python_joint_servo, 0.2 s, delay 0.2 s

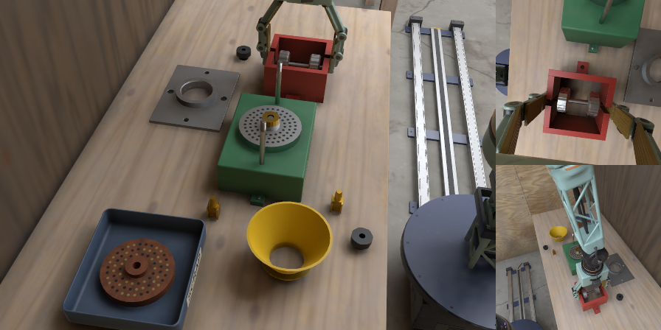R joints -1 39 129 -1 12 92, 616 11 878, 0 0 -100, 100 -1 0, 137. Torso joints 164. Camera 543 1009 1555, 13 -69 -72, -98 -19 1
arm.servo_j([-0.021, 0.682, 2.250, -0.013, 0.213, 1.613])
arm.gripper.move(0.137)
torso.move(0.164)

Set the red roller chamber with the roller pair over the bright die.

arm.servo_j([-0.021, 0.557, 2.233, -0.008, 0.354, 1.608])
arm.gripper.move(0.122)
